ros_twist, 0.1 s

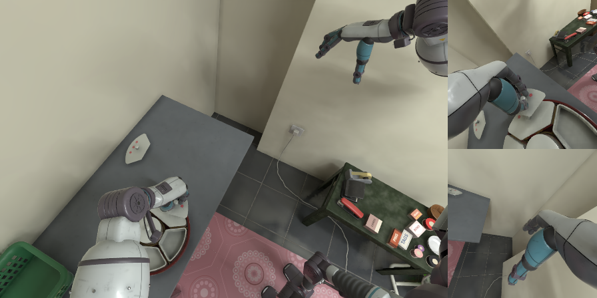R 597 -327 408, 0 0 -100, 100 0 0, 119, tips 21 -14 152, 30 130 154, 6 130 155. L 640 293 116, 2 0 -100, -18 98 0, 7, tips 21 -42 153, 34 -70 154, 9 -69 155. Base. Camera 396 352 898, 34 -35 -87, -64 -77 7

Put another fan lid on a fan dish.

right_twist: {linear: {x: 0.000, y: 0.000, z: 0.000}, angular: {x: 0.00, y: 0.00, z: 0.00}}
right_gripper: {position: 0.119}
right_thumb: {thumb_x: 0.000, thumb_y: 0.000, thumb_z: 0.000}
right_index: {index_x: 0.000, index_y: 0.000, index_z: 0.000}
right_middle: {middle_x: 0.000, middle_y: 0.000, middle_z: 0.000}
left_twist: {linear: {x: -0.177, y: 0.165, z: -0.009}, angular: {x: -0.03, y: 0.00, z: -1.37}}
left_gripper: {position: 0.000}
left_thumb: {thumb_x: 0.000, thumb_y: 0.000, thumb_z: 0.000}
left_index: {index_x: 0.000, index_y: 0.000, index_z: 0.000}
left_middle: {middle_x: 0.000, middle_y: 0.000, middle_z: 0.000}
cmd_vel: {linear: {x: 0.000, y: 0.000}, angular: {z: 0.00}}
